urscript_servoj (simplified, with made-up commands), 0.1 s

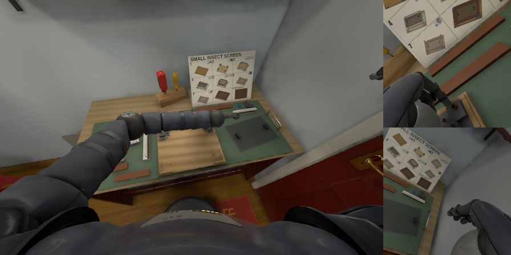R joints -34 83 88 119 96 -105 22, 339 -445 1279, 0 0 -100, 100 0 0, 96, tips 15 -12 123, 21 106 124, 4 106 125, -13 107 122, -28 104 102. L joints 65 -1 -94 75 28 -82 95, 552 -93 862, 1 0 -100, -98 -17 -1, 15, tips 15 -26 124, 15 -67 125, 7 -45 63, -10 -43 56, -22 -41 51. Torso joints 755. Base. Head 0 55. Camera 122 0 1455, 57 0 -82, 0 -100 0
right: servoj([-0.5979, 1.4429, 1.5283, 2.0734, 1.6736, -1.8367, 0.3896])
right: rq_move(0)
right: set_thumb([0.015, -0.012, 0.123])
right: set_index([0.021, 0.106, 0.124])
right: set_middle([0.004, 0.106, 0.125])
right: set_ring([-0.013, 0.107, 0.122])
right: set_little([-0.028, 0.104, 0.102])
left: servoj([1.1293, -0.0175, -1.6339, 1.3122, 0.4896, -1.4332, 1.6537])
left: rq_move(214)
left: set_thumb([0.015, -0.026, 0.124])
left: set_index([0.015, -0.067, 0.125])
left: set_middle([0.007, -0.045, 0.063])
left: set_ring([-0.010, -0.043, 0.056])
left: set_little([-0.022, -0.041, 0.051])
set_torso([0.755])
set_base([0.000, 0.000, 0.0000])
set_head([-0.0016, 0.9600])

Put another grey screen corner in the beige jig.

left: rq_move(207)
left: set_thumb([0.015, -0.023, 0.124])
left: set_index([0.015, -0.070, 0.125])
left: set_ring([-0.010, -0.042, 0.056])
left: set_little([-0.021, -0.041, 0.051])
set_base([0.000, 0.000, 0.0002])
